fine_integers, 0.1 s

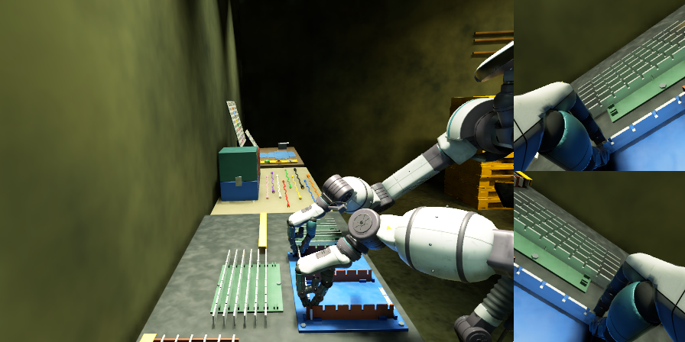R 769 -31 41, 12 0 -99, 99 0 12, 0, tips 21 48 153, 24 70 155, 9 56 79. L 770 293 41, 13 0 -99, -99 1 -13, 0, tips 21 -47 153, 25 -69 155, 9 -55 79. Base. Camera 869 1078 558, 3 -98 -20, -100 -3 -4
76944,-3116,4123,21555,21590,1332,0,2136,4771,15289,2446,6981,15489,880,5584,7906,77045,29252,4089,-21456,21584,-1337,0,2101,-4726,15289,2509,-6908,15501,884,-5500,7877,0,0,0

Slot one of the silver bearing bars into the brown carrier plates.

76887,-3122,4677,21543,21598,1341,3,2144,4663,15227,2397,7125,15379,880,5508,7962,77040,29253,4605,-21443,21595,-1346,0,2206,-4581,15238,2487,-7059,15454,885,-5508,7876,-6,14,0
